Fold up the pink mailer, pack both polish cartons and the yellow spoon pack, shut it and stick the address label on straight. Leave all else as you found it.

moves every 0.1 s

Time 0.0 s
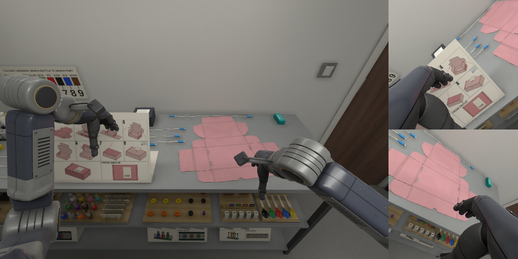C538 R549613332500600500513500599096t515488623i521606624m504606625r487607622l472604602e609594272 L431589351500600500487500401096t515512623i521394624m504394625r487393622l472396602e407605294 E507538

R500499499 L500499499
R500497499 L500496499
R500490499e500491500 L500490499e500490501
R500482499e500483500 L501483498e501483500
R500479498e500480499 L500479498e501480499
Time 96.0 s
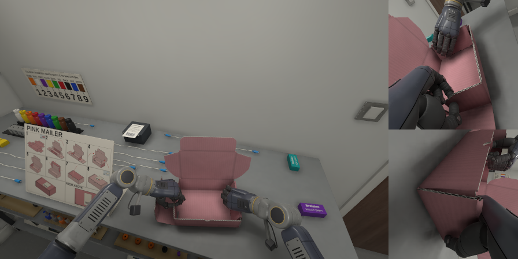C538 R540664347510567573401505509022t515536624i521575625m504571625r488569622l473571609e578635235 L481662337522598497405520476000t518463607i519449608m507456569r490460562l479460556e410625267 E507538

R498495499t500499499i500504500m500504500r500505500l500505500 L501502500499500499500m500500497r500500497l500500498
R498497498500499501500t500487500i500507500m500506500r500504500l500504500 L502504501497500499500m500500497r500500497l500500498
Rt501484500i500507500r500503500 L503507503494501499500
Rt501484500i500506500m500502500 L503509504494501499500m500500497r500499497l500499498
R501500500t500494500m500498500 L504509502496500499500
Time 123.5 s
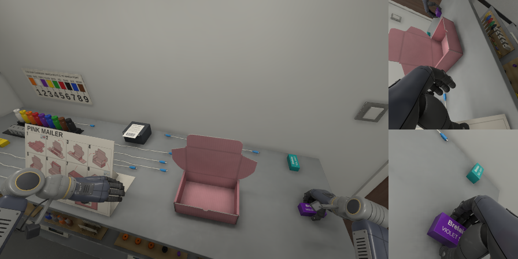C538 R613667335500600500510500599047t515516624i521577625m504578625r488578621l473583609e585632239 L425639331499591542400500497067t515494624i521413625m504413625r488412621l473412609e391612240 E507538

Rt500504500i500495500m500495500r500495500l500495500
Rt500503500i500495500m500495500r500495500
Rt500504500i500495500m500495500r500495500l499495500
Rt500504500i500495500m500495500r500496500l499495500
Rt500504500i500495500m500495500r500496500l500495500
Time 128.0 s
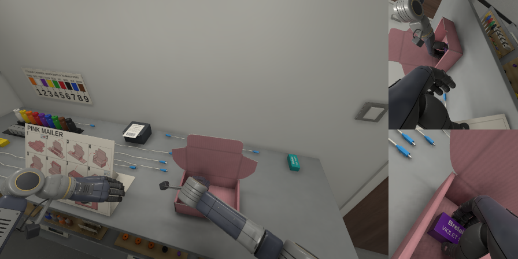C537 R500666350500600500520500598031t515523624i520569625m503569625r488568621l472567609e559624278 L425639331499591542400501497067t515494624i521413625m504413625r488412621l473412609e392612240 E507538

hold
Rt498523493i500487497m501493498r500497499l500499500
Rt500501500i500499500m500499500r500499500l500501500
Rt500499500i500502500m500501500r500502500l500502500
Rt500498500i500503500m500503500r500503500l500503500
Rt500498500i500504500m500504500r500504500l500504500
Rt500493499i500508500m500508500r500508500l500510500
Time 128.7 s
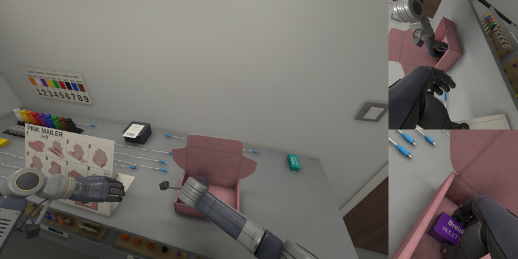C538 R500667350500600500520500598038t515520624i520573625m503572625r487571621l472570609e559624278 L425639331499591542400500497067t515494624i521413625m504413625r488412621l473412609e391612240 E507538

R501499499t500486499i500515500m500515500r500514500l500517500
Rt500481500i501521500m501521500r500521500l500522498
Rt500478500i501523500m501524500r500520500l500522495
Rt500480499m501520500r500519500l500516493
Ri500509498l500510495
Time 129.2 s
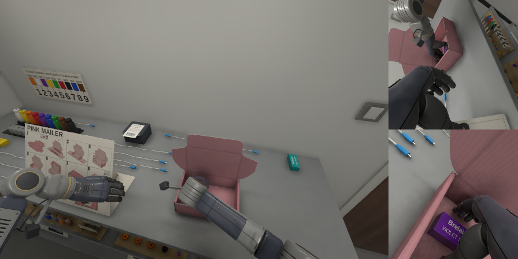C538 R500667350500600500520500598094t515493624i521602625m504601626r487598622l472600605e559624278 L425639331499591542400500497067t515494624i521413625m504413625r488412621l473412609e391612240 E507538

Rt500495499r500508500
Rr500504500
R501499499
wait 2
R501499499
R501498499
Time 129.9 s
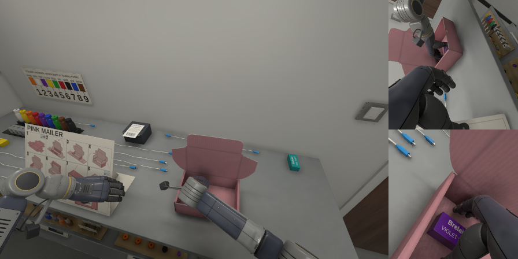C538 R500666350500600500520500598096t515488623i521601626m504606626r487607622l472605602e559624278 L425639331499591542400500497067t515494624i521413625m504413625r488412621l473412609e391612240 E507538

R501490499
R501477499
R501464499
R501455498
R509456494501499500500
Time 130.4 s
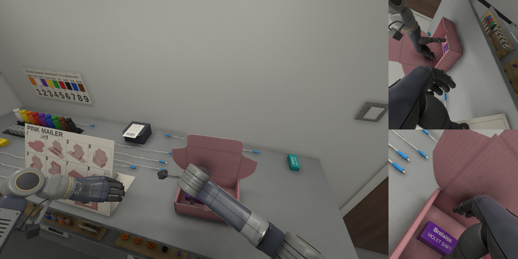C538 R501649350500600501520499598096t515488623i521601626m504606626r487607622l472605602e559621281 L425639331499591542400501497067t515494624i521413625m504413625r488412621l473412609e392612240 E507538

R524467487502498499500e518500496
R538479481503497500500e528509482
R545489477503496500500e530517468
R548495476503495500500e527520459
R549497478503495499500e522519454
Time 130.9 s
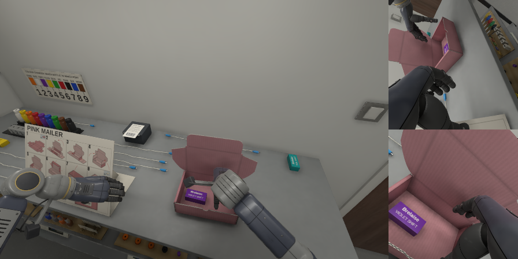C538 R523641339500600507513493599096t515488623i521601626m504606626r487607622l472605602e572628268 L425639331499591542400501497067t515494624i521413625m504413625r488412621l473412609e391612240 E507538

R549497481503495499500e514517451
R549497486503495500500e507515452
R551497492503496500500e502511457
R552498499504496499500e501507467
R552499505504495499500
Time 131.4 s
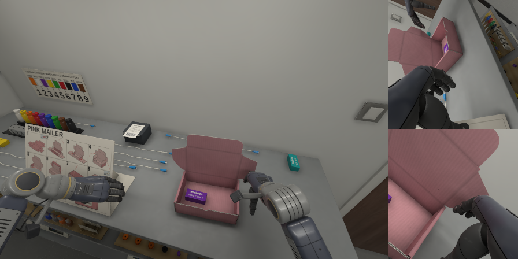C537 R548639335500599513505487599096t515488623i521601626m504606626r487607622l472605602e576635244 L425639331499591542400501497067t515494624i521413625m504413625r488412621l473412609e391612240 E507538

R552500509503495500500
R552500510503496500500
R552499510504496500500
R552499510504496500500
R552499510504496500500e523490498
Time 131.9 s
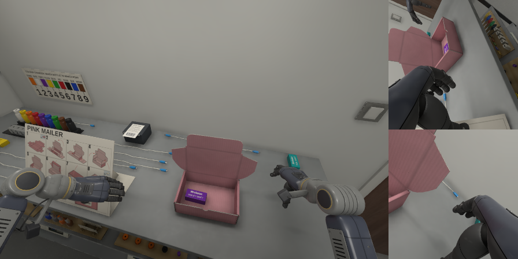C537 R579639342498598520495480598096t515488623i521601626m504606626r487607622l472605602e582633239 L425639331499591542400500497067t515494624i521413625m504413625r488412621l473412609e391612240 E507538

R551499510504496499500e525488500
R550499510504496499500e523487502
R544499509504496500500
R536499507503497500500
R524499504502498500500
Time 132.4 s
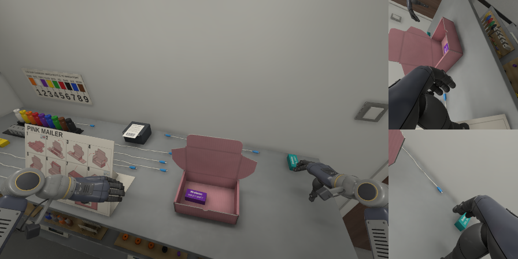C538 R603639347497597525488474596096t515488623i521601626m504606626r487607622l472605602e594627240 L425639331499591542400500497067t515494624i521413625m504413625r488412621l473412609e391612240 E507538

R510499501
hold
R499499499
hold
hold
B500500501
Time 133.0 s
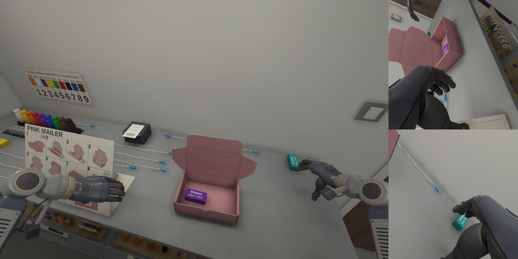C537 R604639347497597526488474596096t515488623i521601626m504606626r487607622l472605602e595626240 L425639331499591542400500497067t515494624i521413625m504413625r488412621l473412609e391612240 E507538

B499497509
B499491524
B498484540
B497479553
B497476561
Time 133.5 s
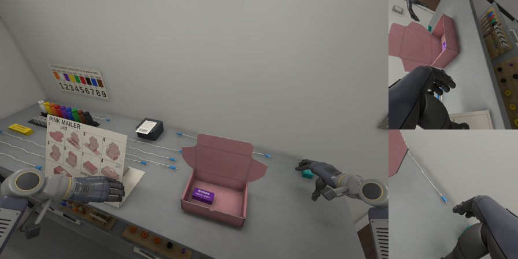C538 R604639347497597526488474596096t515488623i521601626m504606626r487607622l472605602e595626240 L425639331499591542400501497067t515494624i521413625m504413625r488412621l473412609e392612239 E507538

B497475565
B497476565
B497478560
B497481550
B498486537
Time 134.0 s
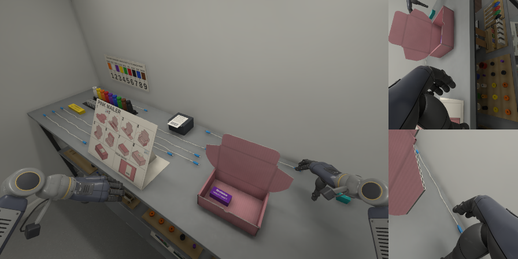C537 R604639348497597526488474596096t515488623i521601626m504606626r487607622l472605602e595626242 L425639331499591542400500497067t515494624i521413625m504413625r488412621l473412609e391612238 E507538

B499492521
hold
hold
hold
hold
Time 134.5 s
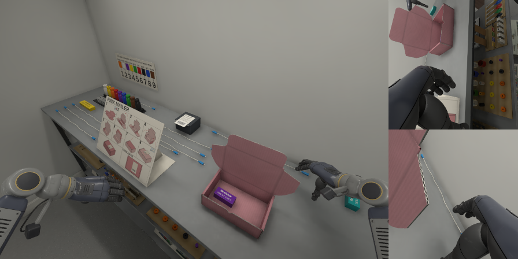C538 R604639347497597526488474596096t515488623i521601626m504606626r487607622l472605602e595626240 L425639331499591542400500497067t515494624i521413625m504413625r488412621l473412609e391612240 E507538

hold
hold
E493501
E471505
E439511
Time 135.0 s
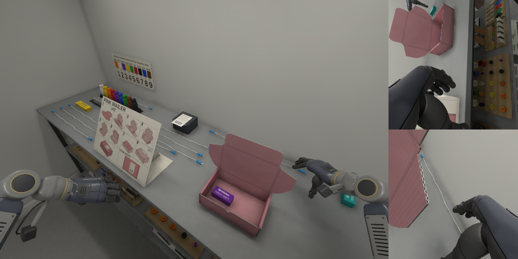C538 R599639351496597526484474595096t515488623i521601626m504606626r487607622l472605602e594626244 L421639328497591542400500493067t515494624i521413625m504413625r488412621l473412609e391612236 E505538

E408517
E389520
E388520
E405517
E438512
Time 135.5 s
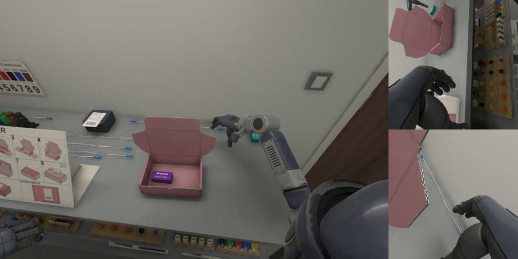C543 R521637386483597520437474573096t515488623i521601626m504606626r487607622l472605602e572624292 L380637275476591535418500443067t515494624i521413625m504413625r488412621l473412609e402610180 E474544

hold
hold
hold
hold
hold
hold
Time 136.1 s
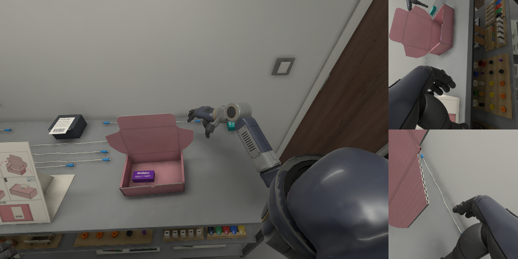C545 R504636388481597518430474566096t515488623i521601626m504606626r487607622l472605602e565623299 L376636262472591532425500434067t515494624i521413625m504413625r488412621l473412609e408610170 E468545

R513497509495502498500
R526495519490504496500
R536493527487505496500
R541493531486507495500
R543495533488511495500
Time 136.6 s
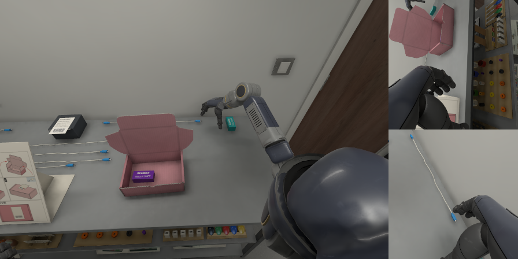C545 R521634400489599499436494576096t515488623i521601626m504606626r487607622l472605602e569612312 L376636262472591532425500434067t515494624i521413625m504413625r488412621l473412609e408610170 E468545

R542499533490515495500e505470525
R539505533494520495500e503477518
R536510532499524495500
R532515528502525494500
R527518525505525494500
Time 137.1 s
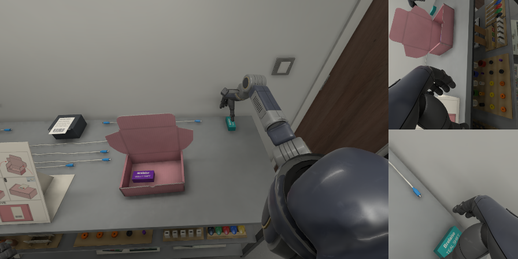C545 R541639418496600495472504596096t515488623i521601626m504606626r487607622l472605602e570602321 L376636262472591532425500434067t515494624i521413625m504413625r488412621l473412609e408610170 E468545

R522528522505522495500
R517537516504518497500
R509538508503510498500
R503533502
R500519499
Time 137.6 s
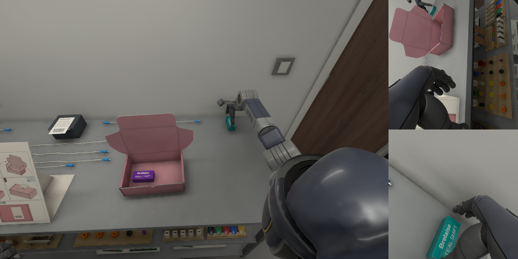C545 R548657424499600499494501600096t515488623i521601626m504606626r487607622l472605602e565605322 L376636262472591532425500434067t515494624i521413625m504413625r488412621l473412609e408610169 E468545

hold
hold
hold
R501507499t500504501i500499500m500496500r500496500l500497502
R501514499i500498500m500495500r500495500
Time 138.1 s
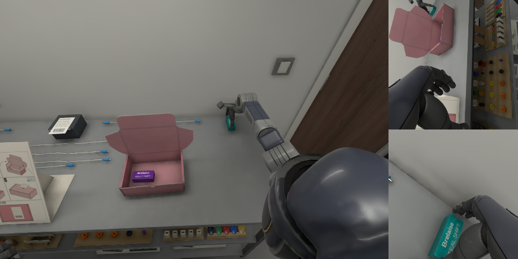C545 R548660424500600500494500600096t515490624i521598626m504604626r487604622l472603603e564606321 L376636262472591532425500434067t515494624i521413625m504413625r488412621l473412609e408610170 E468545

R501516499t500504501i500499499l500497502
R500514499t500507500i501507498m500496499r500496500l500496502
R500508499t500505501m500496500r500496500
Rt500501500m500495500r500496500l500497501e501498501
Ri500503499m500495500r500496500
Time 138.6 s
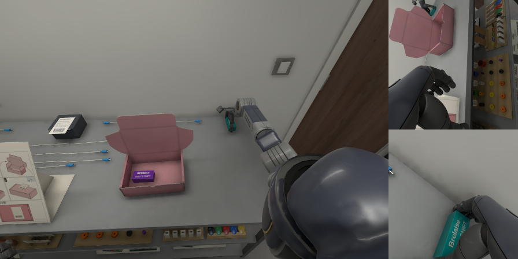C545 R548664424500600500493500600091t515494624i521602625m504597625r487598622l472598606e563606321 L376636262472591532425500434067t515494624i521413625m504413625r488412621l473412609e408610170 E468545

Rt500499500m500495500r500496500
Rm500495500r500496500l500494503
Rm500495500r500496500l500486504
Rt500511502i500497501m500498500r500499500l500497502
Rt501531502i500488503m500494500l500503499
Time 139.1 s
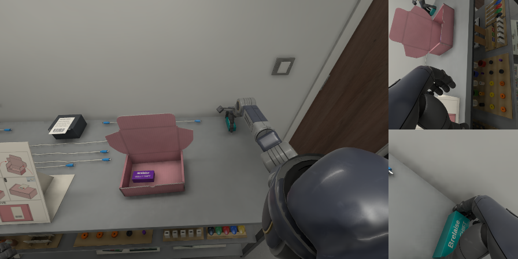C545 R548664424500600500493500600086t515495625i521601626m504593625r487594622l472591609e563606321 L376636262472591532425500434067t515494624i521413625m504413625r488412621l473412609e408610170 E468545

Rt502548497i499478503m500489499r500495500l500507498
Rt502549495i499476503m500485499r500492500
Rt502547494i499476502m500483498r501491500l500501500
R500497499m500482498r501490500l500499500
R500488499t501546493i500479502
R500476498i500481502
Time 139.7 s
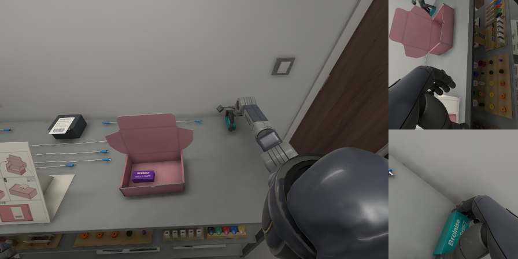C545 R548662424500600500493500600078t517501625i520595627m504593625r487593622l472593607e564606321 L376636262472591532425500434067t515494624i521413625m504413625r488412621l473412609e408610170 E468545

R499463495
R496457489
R490466474
R483480460t499546494e513517476
R480488453e510520472
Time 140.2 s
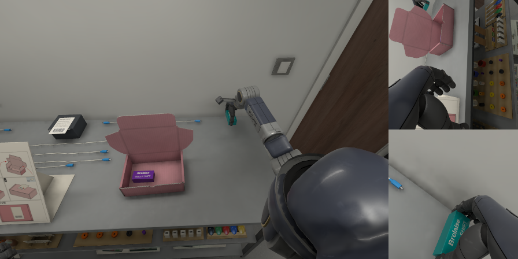C545 R544645414500600501494499600079t516501625i521596627m504593625r487593622l472594607e570610314 L376636262472591532425500434067t515494624i521413625m504413625r488412621l473412609e408610170 E468545

R479490451
R479492451499499500500
R479492451
R479492451
R480492452e495516476
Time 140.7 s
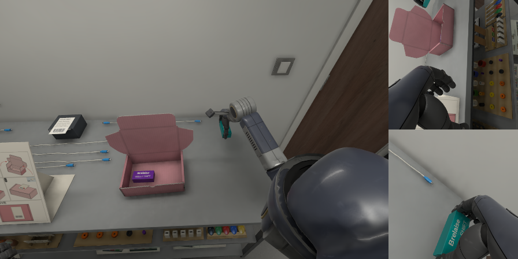C545 R533641390500600501493499600079t516501625i521596627m504593625r487593622l472594607e569622299 L376636262472591532425500434067t515494624i521413625m504413625r488412621l473412609e408610170 E468545

R480492451499499500500e494514477
R479492451e490514477
R479493451t498546494r501490500e487514478
R479493452
R479492452
